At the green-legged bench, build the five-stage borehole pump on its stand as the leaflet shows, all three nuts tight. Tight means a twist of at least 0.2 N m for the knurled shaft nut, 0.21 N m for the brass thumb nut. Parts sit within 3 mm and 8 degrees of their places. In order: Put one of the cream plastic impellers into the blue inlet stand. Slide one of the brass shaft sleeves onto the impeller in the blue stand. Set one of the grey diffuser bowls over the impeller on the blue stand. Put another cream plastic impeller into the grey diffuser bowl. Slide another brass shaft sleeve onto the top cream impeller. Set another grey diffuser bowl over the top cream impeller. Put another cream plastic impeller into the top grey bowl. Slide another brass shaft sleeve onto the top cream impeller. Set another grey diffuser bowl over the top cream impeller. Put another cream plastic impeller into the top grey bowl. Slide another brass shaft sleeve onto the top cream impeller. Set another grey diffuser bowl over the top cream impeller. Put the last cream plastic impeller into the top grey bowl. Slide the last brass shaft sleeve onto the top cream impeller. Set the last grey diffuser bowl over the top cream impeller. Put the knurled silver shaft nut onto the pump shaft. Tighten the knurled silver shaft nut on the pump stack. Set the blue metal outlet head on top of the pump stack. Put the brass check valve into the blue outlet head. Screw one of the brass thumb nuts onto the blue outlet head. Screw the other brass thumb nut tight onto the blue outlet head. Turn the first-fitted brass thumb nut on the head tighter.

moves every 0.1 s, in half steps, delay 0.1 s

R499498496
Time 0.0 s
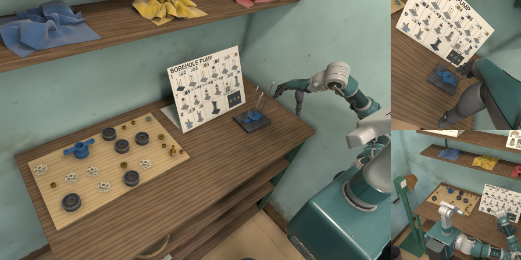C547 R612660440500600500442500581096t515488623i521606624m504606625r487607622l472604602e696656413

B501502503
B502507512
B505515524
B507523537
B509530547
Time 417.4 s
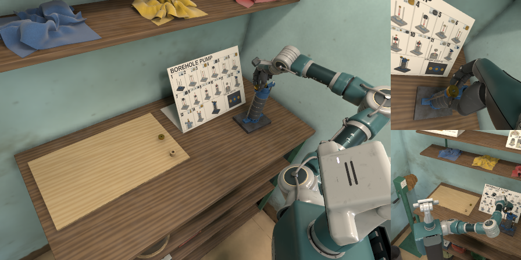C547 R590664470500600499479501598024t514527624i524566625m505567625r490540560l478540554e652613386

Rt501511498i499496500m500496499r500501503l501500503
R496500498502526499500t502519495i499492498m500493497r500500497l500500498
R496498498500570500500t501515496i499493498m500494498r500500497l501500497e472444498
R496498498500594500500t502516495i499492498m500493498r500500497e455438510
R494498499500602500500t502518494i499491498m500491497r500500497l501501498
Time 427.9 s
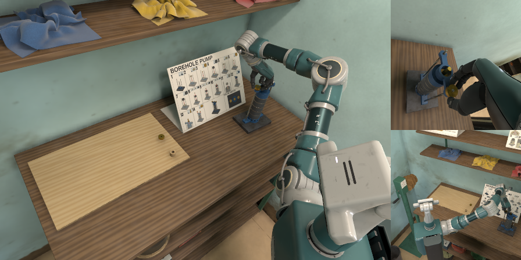C547 R590664470500600500600500500024t514527624i524567625m506565624r490541558l478541553e616604405

hold
R500498497500486500500m500499500
R500498497500444500500e525478477
R500496497501406502500
R502496496503388500500
R502496499503384500500
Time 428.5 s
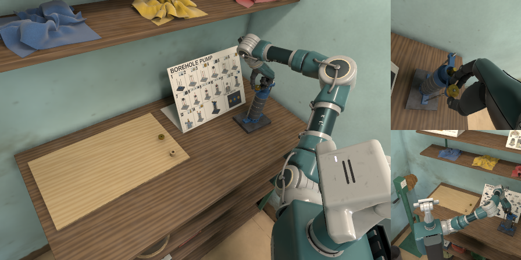C547 R590665471500600499594501534024t514527624i524568625m506566625r490541558l478541553e621600400

R500498500502382499500
R499498498500384500500
R500498497500388500500
R500498497500394500500e579566473
R500498497502398499500
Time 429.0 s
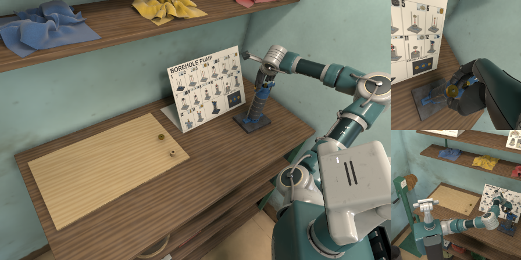C547 R590665470500600499520501598024t514527624i524568625m506566625r490541558l478541553e644604387

R499500498503402500500t501499500m500501500r500499502l501499502
R499500498503424500500t501501500r500499508l501498507
R498500497500460500500t502508498i499496499m500497499r500499506l501499506
R498498497499510498500t502517496i499491498m500492498r499501501l500500501
R496498498500558500500t502521494i498489497m500490497r500500497e474448499
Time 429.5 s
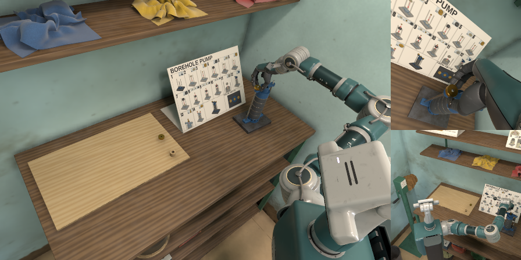C547 R591665471499600500452500588023t515528624i524568625m506566624r490540564l479539558e655620385

R495498496500588500500t502519494r500500497e460438506
R495498496500602500500i498490497r500500497l501501498
R494500499500606500500t504519494i498489497m500491497l501501498e429444534
R496500498500612500500r500500497l501501498
R496500498500616500500t505519493r500501497l500500498
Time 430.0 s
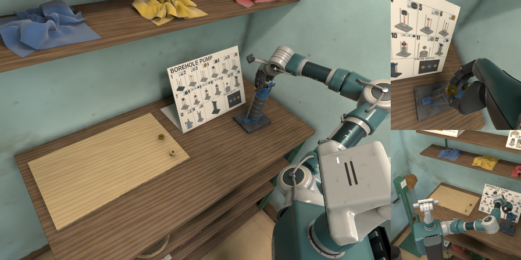C547 R591665470499600499511501599019t513531623i524566625m506564625r490540561l479540555e645605387

R496500498499618498500l500500498
R497500500499618498500
R497502500499618498500t505518494i499490497r499501498l500501498e409524566
R499502498499612498500t504514496i499493498m499494497r500501499
R500502497498574501500t501505499i500498499m500498499r500500501l500500501
